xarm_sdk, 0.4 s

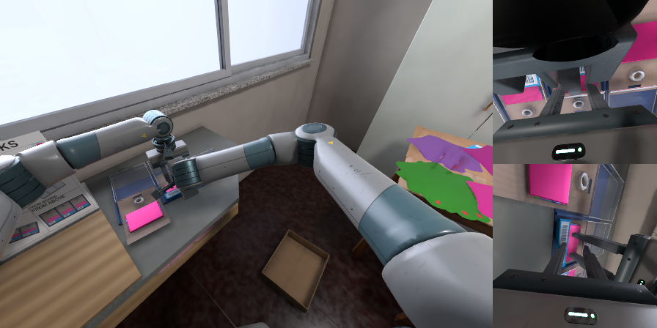R 658 167 47, 63 33 -71, 63 33 71, 42. L 682 177 27, 1 0 -100, -45 89 0, 49. Base. Head -9 40. Camera 139 -13 553, 75 -12 -65, -16 -99 0
right.set_servo_cartesian([658.2, 166.5, 46.9, 134.9, 0.1, 117.5])
right.set_gripper_position(279)
left.set_servo_cartesian([681.5, 177.3, 26.5, -180.0, 0.6, -153.0])
left.set_gripper_position(327)
base.move(0.0, 0.0, 0.0)
head.move(-9.2, 40.4)

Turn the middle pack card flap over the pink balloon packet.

right.set_servo_cartesian([658.0, 166.5, 47.6, 135.0, 0.1, 117.0])
right.set_gripper_position(283)
left.set_servo_cartesian([697.3, 184.8, 65.0, -179.9, 3.7, -153.0])
left.set_gripper_position(328)
base.move(-0.1, 0.0, 0.0)
